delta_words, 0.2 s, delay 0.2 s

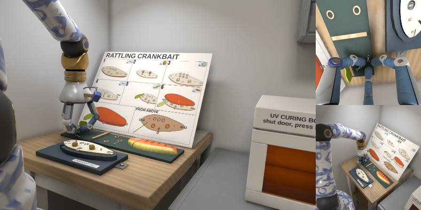R -232 208 663, 0 100 -1, -91 0 -41, 15, tips 0 -16 133, 14 8 133, -13 8 132. Camera 229, 1 18 98, 100 -4 0

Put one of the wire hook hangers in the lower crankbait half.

R down 14 away 1 tipaway 0 close 1t500500500i500500500m500500500
